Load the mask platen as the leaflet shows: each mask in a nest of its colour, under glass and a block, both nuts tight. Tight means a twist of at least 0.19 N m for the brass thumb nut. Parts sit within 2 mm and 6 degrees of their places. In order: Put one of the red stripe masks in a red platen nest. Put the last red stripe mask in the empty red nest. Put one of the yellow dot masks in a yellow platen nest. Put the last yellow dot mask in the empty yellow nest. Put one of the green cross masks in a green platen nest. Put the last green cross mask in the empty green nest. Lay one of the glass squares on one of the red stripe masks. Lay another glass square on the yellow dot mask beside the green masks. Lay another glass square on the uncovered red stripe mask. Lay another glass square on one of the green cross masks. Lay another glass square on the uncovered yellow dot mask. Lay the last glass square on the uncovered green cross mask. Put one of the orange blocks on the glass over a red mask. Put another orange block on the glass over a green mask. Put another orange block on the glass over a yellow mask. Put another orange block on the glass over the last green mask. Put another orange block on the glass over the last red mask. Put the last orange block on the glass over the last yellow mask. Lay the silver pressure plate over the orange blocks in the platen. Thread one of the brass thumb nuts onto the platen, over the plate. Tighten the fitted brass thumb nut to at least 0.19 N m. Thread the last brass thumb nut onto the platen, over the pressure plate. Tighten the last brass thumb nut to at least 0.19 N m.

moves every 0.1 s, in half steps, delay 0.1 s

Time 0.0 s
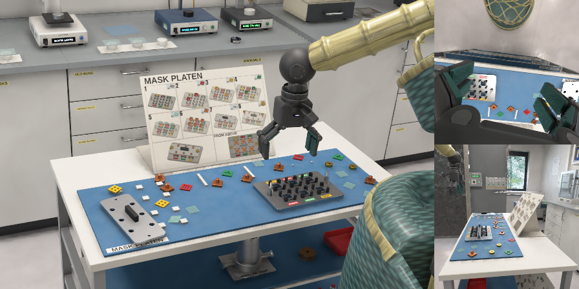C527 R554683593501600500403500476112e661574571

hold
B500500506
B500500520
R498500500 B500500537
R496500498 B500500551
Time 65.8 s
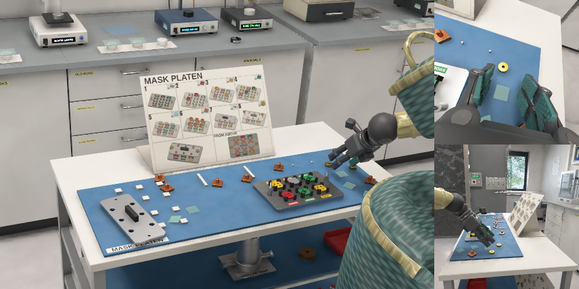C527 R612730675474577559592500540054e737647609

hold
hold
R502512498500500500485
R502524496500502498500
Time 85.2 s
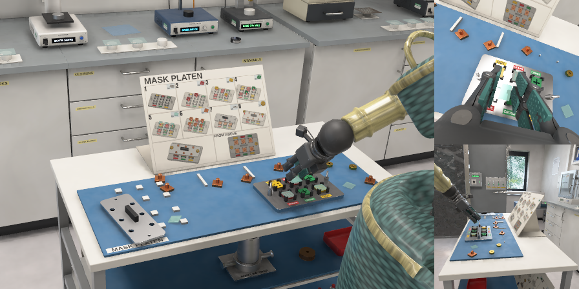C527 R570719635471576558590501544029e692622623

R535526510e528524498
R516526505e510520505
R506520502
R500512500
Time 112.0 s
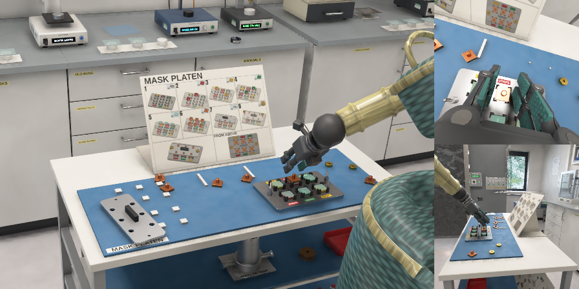C527 R569721651477577560594501535037e689622623

R443494514500534498500e391480511
R441504514500534500500e391488511
R443512514502534500500e393498511
R445518514502534500500
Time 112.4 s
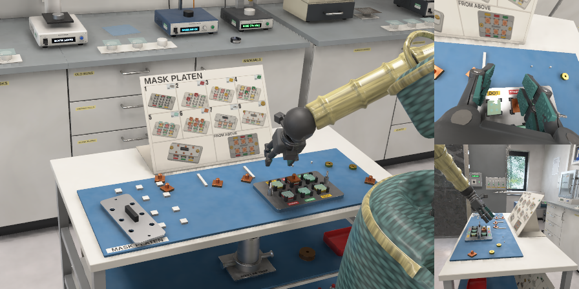C527 R557719654493577563599500511054e667617625

R445520512500532500500
R449522511500530500500
R455522509500528500500e416520506
R460520509502524500500e430522505
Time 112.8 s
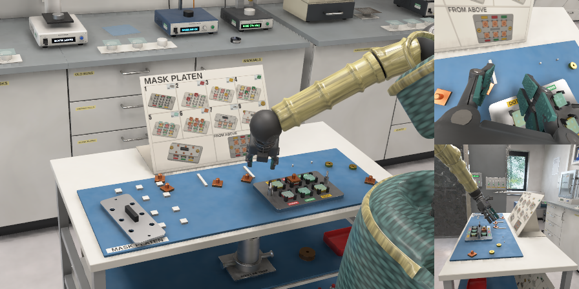C527 R545724657509577563599500486054e645619627

R472518506502520500500
R480514503500514500500
R486510503
R490506503500502502500
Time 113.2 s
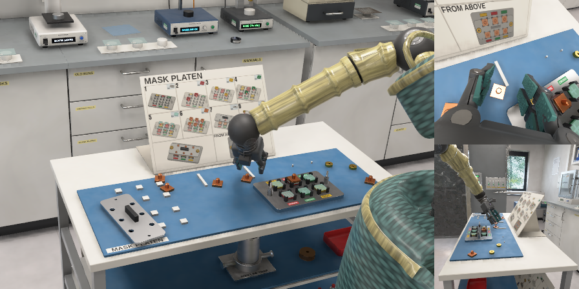C527 R539728658519577561596499471054e633623627

R496504502
R498500500
hold
hold
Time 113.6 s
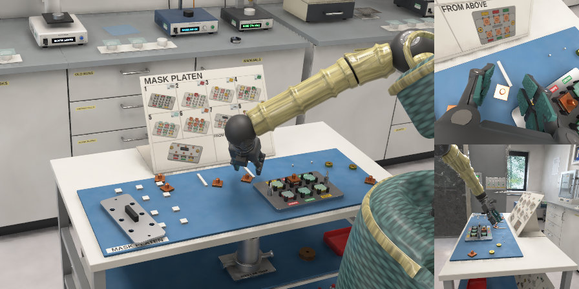C527 R537729658519577561595500470054e631624627

R500516500500500498485
R500528500e490516507
R498530500e493520509
R500520500
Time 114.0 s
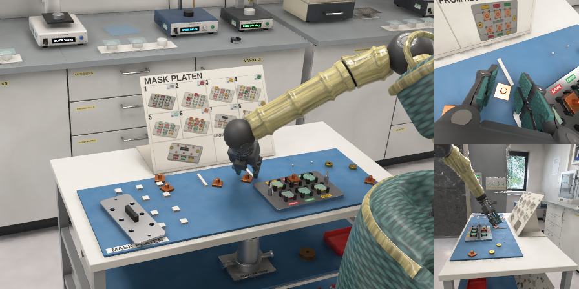C527 R537733658520577561595499470039e630626628

R500510500
R500506500
R500504500
hold
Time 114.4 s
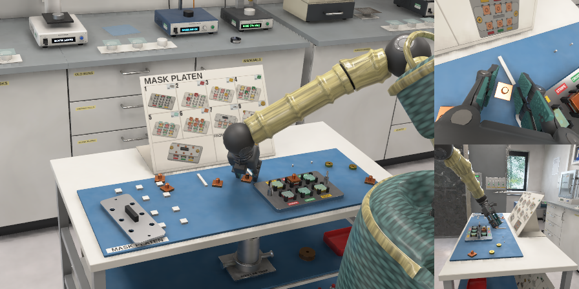C527 R537735659520577561595499470039e629627628

R500500498500500500481
R500500498
hold
hold
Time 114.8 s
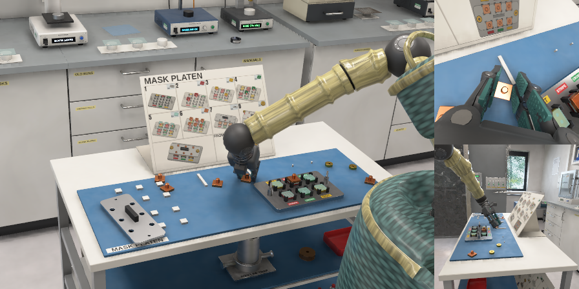C527 R537735658520577561595500470029e629628629

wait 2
R502484500500502500500
R506464500500504500500
R522452499500514500500e520478493
R542454495500526500500e526482496
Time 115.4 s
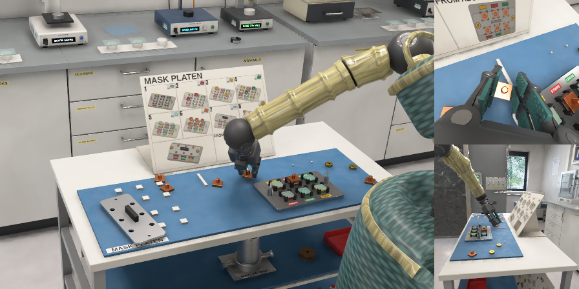C527 R538730658521577561595500468029e630625628

R560462496500534500500e532480496
R572466495500538500500e536478494
R580470493500540500500e540482495
R582478492500540498500e542488499
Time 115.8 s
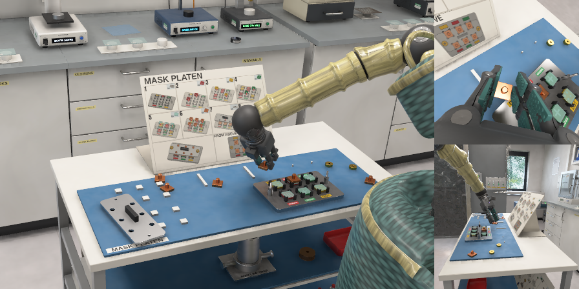C527 R552722658535577554583501445029e637621627

R584484494500540498500e544490499
R582490494500538498500e546494501
R580496495500538498500e546498501
R574500493500536500500e542502501
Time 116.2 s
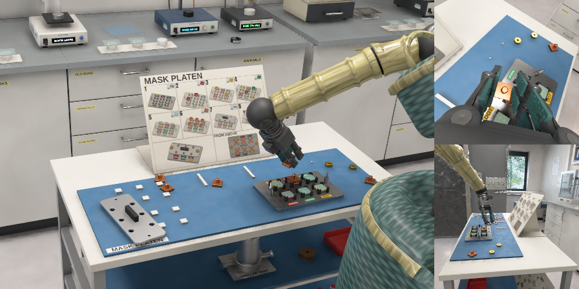C527 R572719657550577540562501421029e650619627

R562508494500530500500e536506504
R550514495500526498500
R536520498500520498500
R522524499498512500500
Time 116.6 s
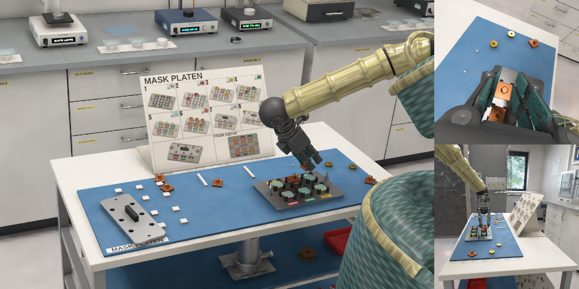C527 R583721656557576531547501412029e655620627

R510520499500506500500
R504512500
R498504498500500500500
hold
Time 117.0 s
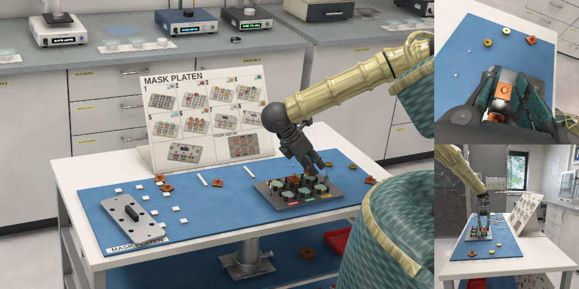C527 R585725656558576528543500410029e656621628

hold
hold
R500500500
R500502498
R500506498
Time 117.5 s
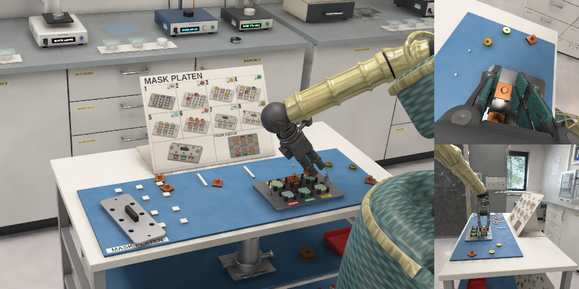C527 R585726656558577528543500410029e656621628

R500508500
R500508500e500510506
R500508498
R500508498
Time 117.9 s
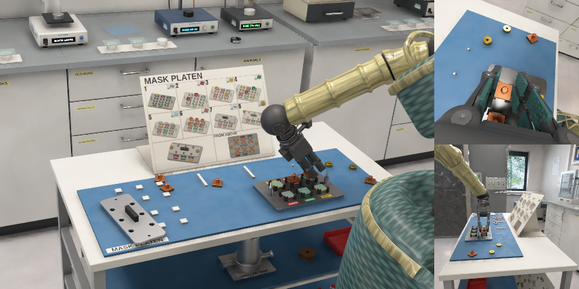C527 R585727656558577528543500410029e656623629

hold
R500502500500500500510
R500500500500500500506
hold
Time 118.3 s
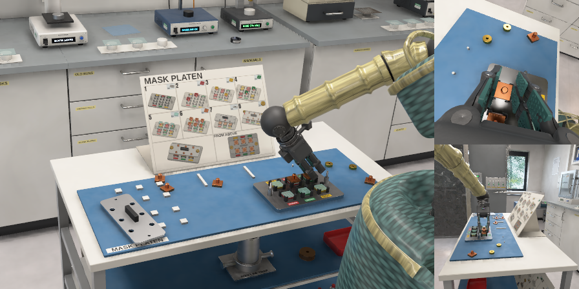C527 R585728656558577528543500410038e655623629

hold
hold
hold
R500482500
R504464500500504500500
